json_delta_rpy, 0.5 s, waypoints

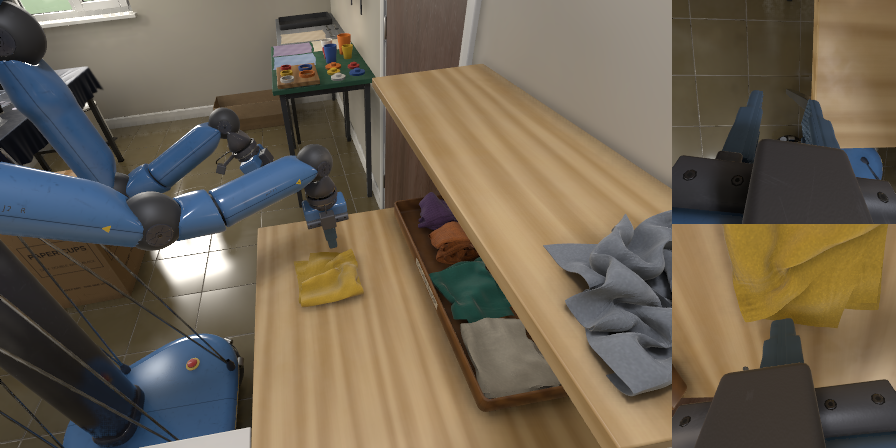R 622 58 61, 8 0 -100, -99 -7 -8, 0. L 493 276 90, 41 -6 -91, -16 -99 0, 40. Base. Camera 590 -596 668, 5 76 -65, 99 -13 -8

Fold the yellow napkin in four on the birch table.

{"right": {"position": {"x": -41.9, "y": 16.9, "z": -19.3}, "rotation": {"roll": 0.0, "pitch": 3.9, "yaw": -0.2}}, "left": {"position": {"x": -0.1, "y": -0.1, "z": 0.0}}, "base": {"forward": -0.1, "left": 0.0, "turn_left": 0.0}}
